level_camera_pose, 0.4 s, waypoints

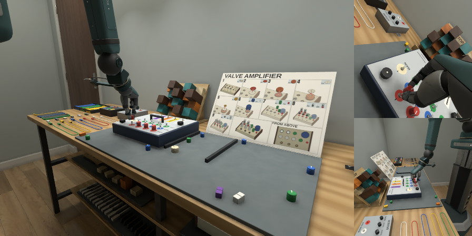R -191 167 753, 1 100 4, 34 -4 94, 3, tips 15 35 125, 15 61 125, 6 45 63. Base. Camera 266, 0 23 97, 100 1 0
R452542438501600504534496594003t500500500i500500500m500500500 B500500500

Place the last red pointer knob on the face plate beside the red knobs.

R452545438501600504534496594000t501508498i501492498
